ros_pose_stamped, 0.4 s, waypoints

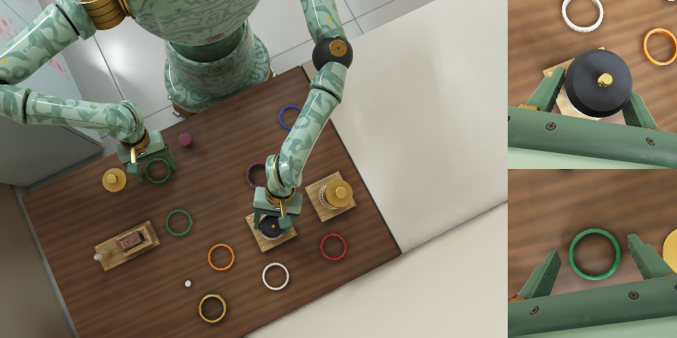R 499 -287 831, 47 0 -89, 0 -100 0, 86. L 751 -53 865, 51 -30 -81, -50 -87 1, 68. Base. Camera 733 -97 1924, -13 5 -99, 36 93 0
right_pose: {position: {x: 0.4989, y: -0.2873, z: 0.8306}, orientation: {x: 0.971, y: 0.000, z: 0.240, w: 0.000}}
right_gripper: {position: 0.0859}
left_pose: {position: {x: 0.7510, y: -0.0526, z: 0.8654}, orientation: {x: 0.919, y: -0.246, z: 0.298, w: 0.083}}
left_gripper: {position: 0.0682}
base: {forward: 0.0000, left: 0.0000, turn_left: 0.000}

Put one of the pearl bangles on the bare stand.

right_pose: {position: {x: 0.4989, y: -0.2874, z: 0.8166}, orientation: {x: 0.971, y: 0.001, z: 0.240, w: 0.000}}
left_pose: {position: {x: 0.7507, y: -0.0522, z: 0.8549}, orientation: {x: 0.920, y: -0.241, z: 0.298, w: 0.082}}
left_gripper: {position: 0.0546}
base: {forward: 0.0000, left: 0.0002, turn_left: 0.000}
